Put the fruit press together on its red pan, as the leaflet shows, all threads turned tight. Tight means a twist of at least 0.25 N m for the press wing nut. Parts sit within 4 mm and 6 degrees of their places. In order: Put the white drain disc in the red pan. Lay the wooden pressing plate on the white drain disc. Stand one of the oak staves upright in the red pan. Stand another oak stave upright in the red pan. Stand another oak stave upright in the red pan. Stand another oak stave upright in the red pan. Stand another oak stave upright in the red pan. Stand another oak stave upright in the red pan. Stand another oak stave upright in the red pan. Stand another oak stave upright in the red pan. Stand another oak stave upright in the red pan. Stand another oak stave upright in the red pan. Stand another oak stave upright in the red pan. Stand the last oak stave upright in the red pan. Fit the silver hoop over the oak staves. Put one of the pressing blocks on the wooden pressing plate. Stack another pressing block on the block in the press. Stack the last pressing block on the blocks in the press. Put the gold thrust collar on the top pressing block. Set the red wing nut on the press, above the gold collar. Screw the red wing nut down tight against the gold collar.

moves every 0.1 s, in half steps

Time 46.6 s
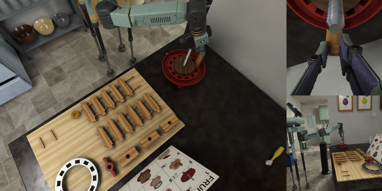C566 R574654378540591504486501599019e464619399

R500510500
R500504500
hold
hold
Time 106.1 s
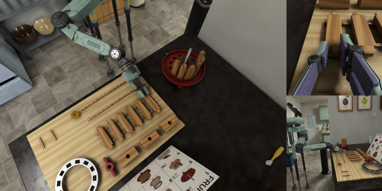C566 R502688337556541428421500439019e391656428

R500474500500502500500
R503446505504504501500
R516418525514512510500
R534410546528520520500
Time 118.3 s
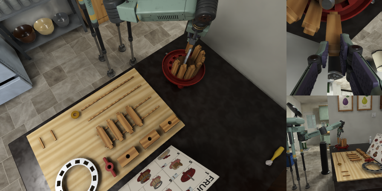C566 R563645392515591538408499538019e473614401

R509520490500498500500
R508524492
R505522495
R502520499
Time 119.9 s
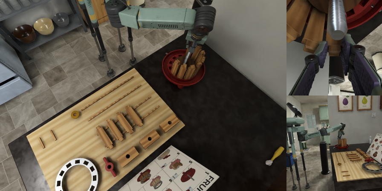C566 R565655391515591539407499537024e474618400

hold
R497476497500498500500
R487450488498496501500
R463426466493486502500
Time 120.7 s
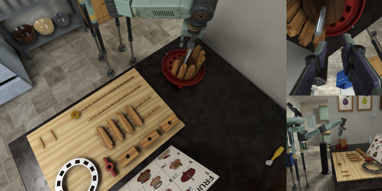C566 R549637377505595530401500517025e473607403

R396496413451462506500
R394526415442464501500e375488494
R399544420440466499500e355504500
R400556422439466495500e345516507
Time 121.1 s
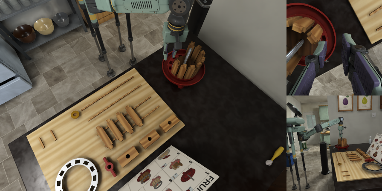C566 R528640360500600494400500492025e450604403

R402558425438466490500e338528520
R405560430441470487500
R405562430442470483500
R407562430445470480500
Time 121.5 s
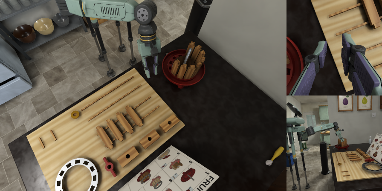C566 R508652345514588454405499469025e418612409

R409560429448470478500
R409562429449470474500
R410562431449470472500
R414564434454472471500
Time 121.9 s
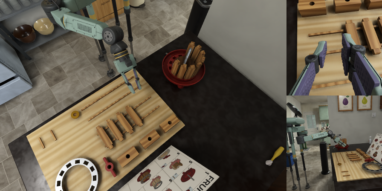C566 R492663332536566434412500452025e392635423

R421570438459474473500
R449568458474484481500
R473564476486494490500
R494542492497498495500
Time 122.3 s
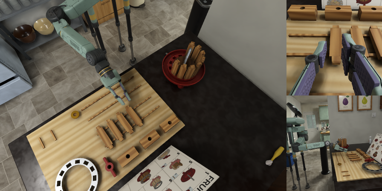C566 R479677322555541428421499439025e385654434

R497520497501500498500
hold
hold
R501514496502500501506
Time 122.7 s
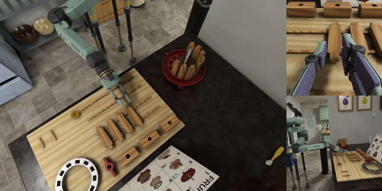C566 R478680321556540428421500439025e385656435

R502528494502502501500
R504536493
R506536493e507514496
R503526495e505506495
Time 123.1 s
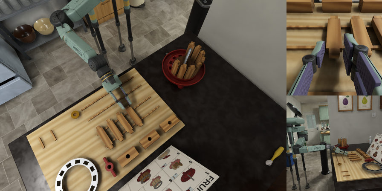C566 R479685320555541427420500439031e387659434

R503518497e505506497
R502510499e502506501
Re502502499
hold
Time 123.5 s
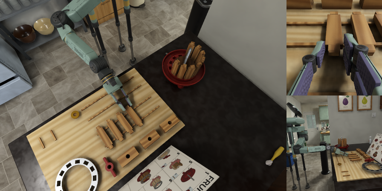C566 R479689320555541427420500440031e387660433

hold
R500500500500500500469
hold
hold
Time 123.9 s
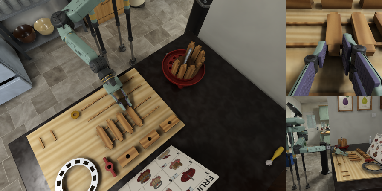C566 R479689320555541427420500440027e387660433

hold
hold
hold
hold
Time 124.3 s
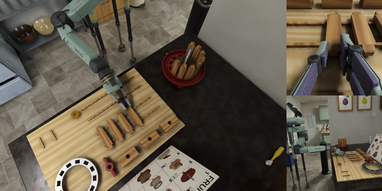C566 R479689320555541427420500440019e387660433

hold
R501472502
R506444508503500503500
R524422533516506510500
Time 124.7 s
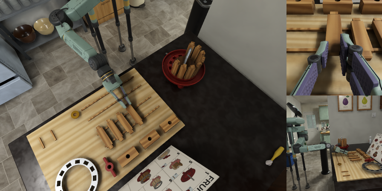C566 R479683320555542428420500440019e387657433

R547420560526510519500
R564420579535514526500e528390447
R572426583539516527500
R578426589543516526500
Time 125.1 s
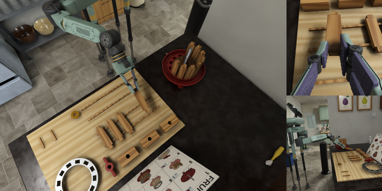C566 R493666336538568437414500449019e391638424

R579428587545516526500
R581432585549518527500
R585436586551518526500
R590442590554520524500
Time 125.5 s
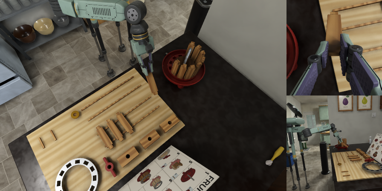C566 R509653354518590461409500460019e412614412

R594448593558520523500
R597458595560520522500
R601468596565522521500
R601482596567522521500
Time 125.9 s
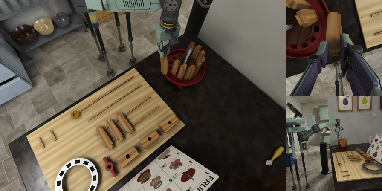C566 R528645373500600501403500474019e442604404

R598490592564520517500
R597498587559518513500
R589504573545516510500
R581508554528510505500
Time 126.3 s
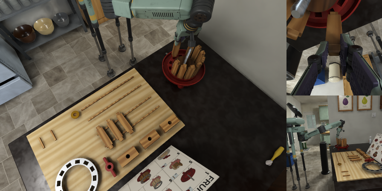C566 R545644388494593535401499485019e469609402

R567510536512504501500
R539506518
hold
hold
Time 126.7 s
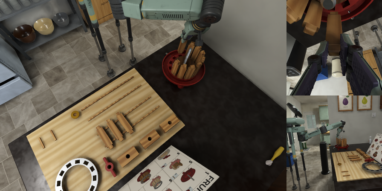C566 R555645393494591540401499486019e478611404

hold
hold
R506506500
R511514497500502500500
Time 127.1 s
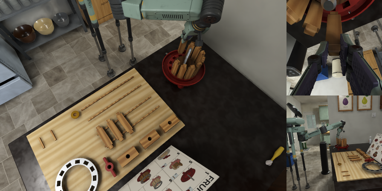C566 R555646393494591540401499486019e478611403

R511522497
R507524498
R504522499499500498500
R502518501e493498496
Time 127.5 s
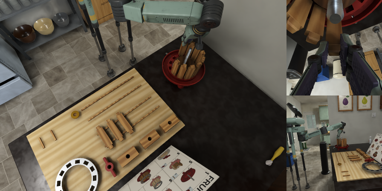C566 R557650392494591540401500487019e479613403

R500516500e492492498
R500516500e496492499
R500518500e497500497
R500518500
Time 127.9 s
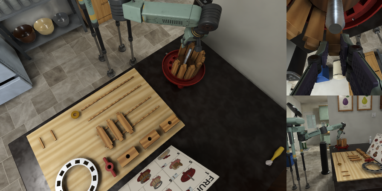C566 R557654392495591540401500487019e478612403

hold
hold
hold
hold
R502502501500500500510
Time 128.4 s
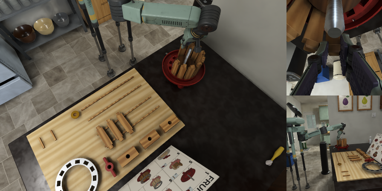C566 R557655392495591540401500487019e477613402

R502502501500500500506
hold
hold
hold
hold
